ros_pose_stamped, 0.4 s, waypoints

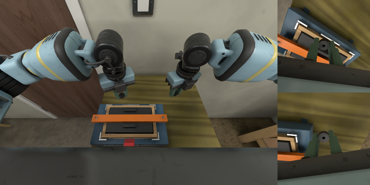R 448 -162 139, 1 1 -100, 32 -95 -1, 24. L 424 72 158, 1 -1 -100, 35 -94 1, 23. Base. Head 0 54. Camera 181 0 514, 58 0 -81, 0 -100 0
right_pose: {position: {x: 0.4481, y: -0.1615, z: 0.1390}, orientation: {x: -0.987, y: -0.163, z: -0.004, w: 0.003}}
right_gripper: {position: 0.0237}
left_pose: {position: {x: 0.4240, y: 0.0719, z: 0.1577}, orientation: {x: 0.984, y: 0.176, z: 0.003, w: 0.005}}
left_gripper: {position: 0.0234}
base: {forward: 0.0000, left: 0.0000, turn_left: 0.000}
head: {pan: 0.001, tilt: 0.950}

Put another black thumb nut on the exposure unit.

right_pose: {position: {x: 0.3703, y: -0.1119, z: 0.1753}, orientation: {x: -0.899, y: -0.439, z: -0.002, w: 0.004}}
right_gripper: {position: 0.0000}
left_pose: {position: {x: 0.3620, y: 0.1420, z: 0.1743}, orientation: {x: 0.916, y: 0.400, z: -0.002, w: 0.004}}
left_gripper: {position: 0.0003}
base: {forward: -0.0008, left: 0.0001, turn_left: 0.000}
